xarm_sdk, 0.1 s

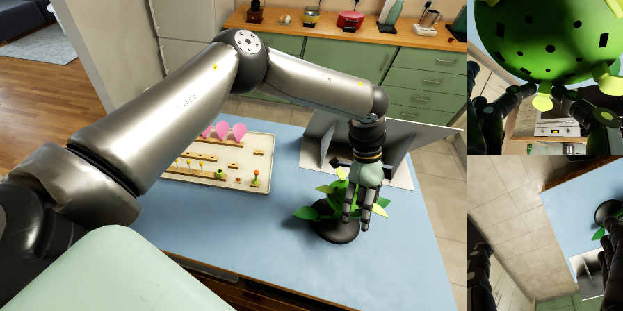R 463 -377 481, 0 0 -100, 0 100 0, 126, tips 0 -75 145, 23 74 147, 0 74 147, -23 74 147. L 585 -86 168, -16 -43 -89, 97 -25 -6, 16, tips 0 17 143, 23 -80 144, 0 -17 147, -23 -79 144. Base. Head 34 48. Camera 120 42 716, 56 37 -74, 55 -83 0
right.set_servo_cartesian([462.9, -377.3, 480.9, 179.9, -0.1, -180.0])
right.set_gripper_position(850)
right.move_thumb(0.0, -75.3, 145.1)
right.move_index(23.0, 73.6, 146.7)
right.move_middle(0.0, 73.6, 146.7)
right.move_ring(-23.0, 73.6, 146.7)
left.set_servo_cartesian([584.9, -86.0, 168.2, -176.4, 27.0, 77.3])
left.set_gripper_position(109)
left.move_thumb(0.0, 16.6, 143.3)
left.move_index(23.0, -79.9, 143.7)
left.move_middle(0.0, -17.3, 147.3)
left.move_ring(-23.0, -79.5, 144.0)
base.move(0.0, 0.0, 0.0)
head.move(33.5, 47.8)

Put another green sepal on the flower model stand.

right.set_servo_cartesian([463.5, -377.3, 480.8, 179.9, -0.1, -180.0])
left.set_servo_cartesian([585.3, -85.3, 166.1, -176.2, 26.9, 77.5])
left.set_gripper_position(156)
left.move_thumb(0.0, 23.3, 144.9)
left.move_index(23.0, -80.4, 143.7)
left.move_middle(0.0, -17.9, 147.4)
left.move_ring(-23.0, -79.9, 143.8)
head.move(33.6, 47.7)
